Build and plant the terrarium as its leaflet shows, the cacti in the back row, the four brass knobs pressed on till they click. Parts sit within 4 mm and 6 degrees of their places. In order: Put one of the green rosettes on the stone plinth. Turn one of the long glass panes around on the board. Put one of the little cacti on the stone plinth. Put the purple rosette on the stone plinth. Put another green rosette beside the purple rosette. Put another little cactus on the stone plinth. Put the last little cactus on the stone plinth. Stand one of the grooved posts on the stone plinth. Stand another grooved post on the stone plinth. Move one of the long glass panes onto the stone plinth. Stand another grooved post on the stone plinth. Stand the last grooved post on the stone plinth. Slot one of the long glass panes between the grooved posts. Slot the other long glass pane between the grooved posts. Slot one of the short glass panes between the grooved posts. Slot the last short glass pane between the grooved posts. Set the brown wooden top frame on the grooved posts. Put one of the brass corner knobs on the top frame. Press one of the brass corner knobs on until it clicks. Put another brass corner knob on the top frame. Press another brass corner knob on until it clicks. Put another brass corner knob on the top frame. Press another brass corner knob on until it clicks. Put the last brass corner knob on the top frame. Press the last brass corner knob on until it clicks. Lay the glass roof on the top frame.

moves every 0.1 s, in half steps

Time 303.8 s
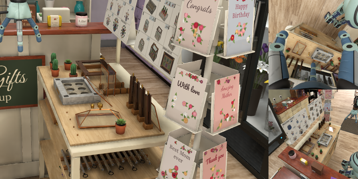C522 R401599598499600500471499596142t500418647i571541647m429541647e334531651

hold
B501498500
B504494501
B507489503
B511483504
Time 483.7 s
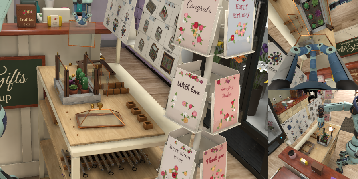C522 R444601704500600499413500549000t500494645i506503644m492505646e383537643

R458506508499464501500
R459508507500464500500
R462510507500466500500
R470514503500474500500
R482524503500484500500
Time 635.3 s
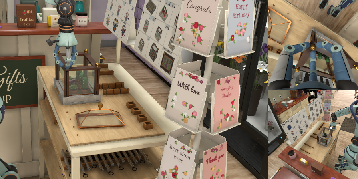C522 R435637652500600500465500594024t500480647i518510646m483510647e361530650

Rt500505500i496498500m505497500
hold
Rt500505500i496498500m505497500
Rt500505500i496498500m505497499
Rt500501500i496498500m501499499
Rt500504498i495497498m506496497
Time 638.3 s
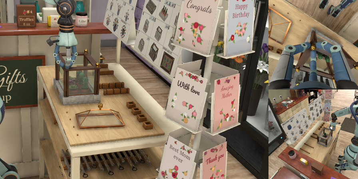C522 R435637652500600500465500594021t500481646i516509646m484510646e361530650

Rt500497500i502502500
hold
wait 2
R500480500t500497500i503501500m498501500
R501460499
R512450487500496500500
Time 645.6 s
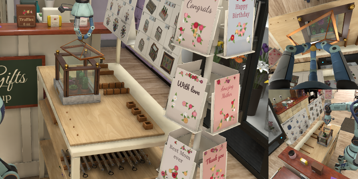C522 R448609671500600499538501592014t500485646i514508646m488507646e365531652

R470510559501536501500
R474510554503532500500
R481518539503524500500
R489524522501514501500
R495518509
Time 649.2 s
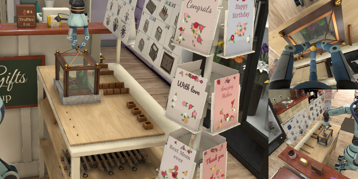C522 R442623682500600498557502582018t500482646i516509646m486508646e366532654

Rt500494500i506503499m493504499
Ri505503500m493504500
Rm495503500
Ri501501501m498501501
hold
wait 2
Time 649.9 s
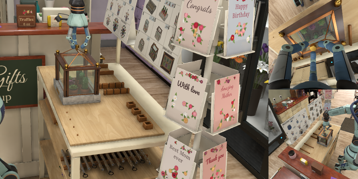C522 R442623682500600498557502582031t500477646i521512647m479512647e366532654

R500482500t500492500i506504500m494504500
R499462501t500485500i512507500m488507500
R487440502
R476426503t500493500
R468414503
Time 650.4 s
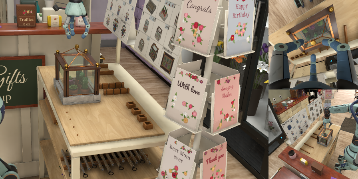C522 R439609682501600498557502582058t500462646i532519647m468519647e361530652

R463412505
R463418505
R468426503
R476442503500500503500
R485464502
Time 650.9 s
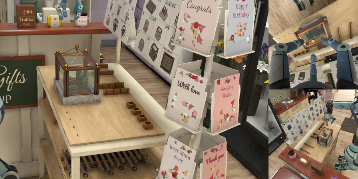C522 R430589683500600498557502582059t500462646i533519647m467519647e352529648

R493482502
hold
hold
hold
hold
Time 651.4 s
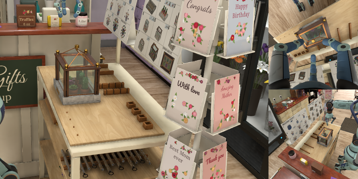C522 R430588683500600498557502582059t500462646i533519647m467519647e352529648

hold
hold
hold
hold
hold
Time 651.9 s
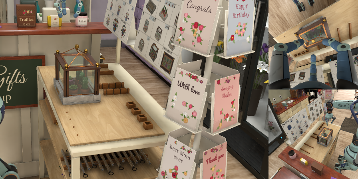C522 R430588683500600498557502582059t500462646i533519647m467519647e352529648

done
